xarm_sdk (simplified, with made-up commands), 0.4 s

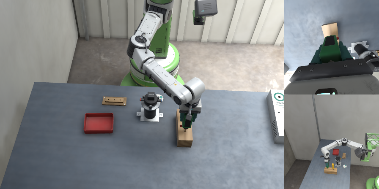R 904 145 1040, -1 0 -100, 2 -100 0, 46. Base. Camera 1807 -57 2344, -62 -1 -78, -4 100 2
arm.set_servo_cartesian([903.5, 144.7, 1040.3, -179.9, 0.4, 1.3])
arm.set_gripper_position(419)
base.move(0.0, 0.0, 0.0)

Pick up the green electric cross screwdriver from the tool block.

arm.set_servo_cartesian([902.2, 144.3, 1116.7, -180.1, 0.1, 2.8])
arm.set_gripper_position(330)
base.move(0.0, 0.2, 0.0)
